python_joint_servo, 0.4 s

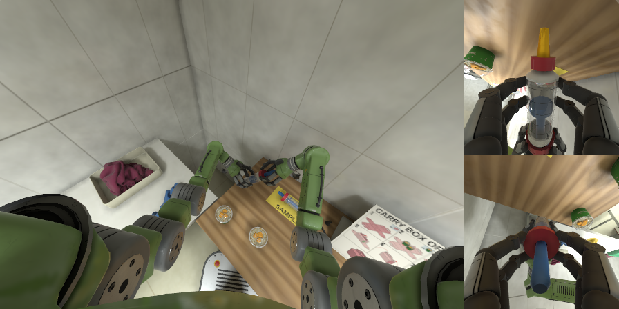R joints 9 -2 36 76 94 -138 -113, 506 -104 214, 5 63 -78, -99 14 5, 43, tips 19 -30 146, 18 29 146, -18 25 145, -18 -27 145. L joints -6 21 22 35 88 -116 -149, 510 -37 126, -27 -74 -62, 96 -23 -14, 40, tips 18 28 146, 18 -28 146, -18 -28 146, -18 28 146. Torso joints 843. Base. Camera 109 8 882, 60 7 -80, 12 -99 0
right.servo_j([0.155, -0.043, 0.634, 1.326, 1.641, -2.411, -1.981])
right.gripper.move(0.043)
right.move_thumb(0.019, -0.030, 0.146)
right.move_index(0.018, 0.029, 0.146)
right.move_middle(-0.018, 0.025, 0.145)
right.move_ring(-0.018, -0.027, 0.145)
left.servo_j([-0.099, 0.375, 0.392, 0.614, 1.538, -2.016, -2.596])
left.gripper.move(0.040)
left.move_thumb(0.018, 0.028, 0.146)
left.move_index(0.018, -0.028, 0.146)
left.move_middle(-0.018, -0.028, 0.146)
left.move_ring(-0.018, 0.028, 0.146)
torso.move(0.843)
base.move(0.000, 0.000, 0.000)

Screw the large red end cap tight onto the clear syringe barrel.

right.servo_j([0.158, -0.047, 0.643, 1.324, 1.653, -2.422, -1.970])
right.gripper.move(0.029)
right.move_thumb(0.018, -0.007, 0.138)
right.move_index(0.018, -0.007, 0.131)
right.move_middle(-0.018, -0.004, 0.133)
right.move_ring(-0.018, 0.004, 0.133)
left.servo_j([-0.103, 0.373, 0.395, 0.617, 1.536, -2.015, -2.592])
left.gripper.move(0.025)
left.move_thumb(0.019, 0.006, 0.138)
left.move_index(0.018, 0.001, 0.136)
left.move_middle(-0.018, 0.000, 0.137)
left.move_ring(-0.018, -0.002, 0.134)
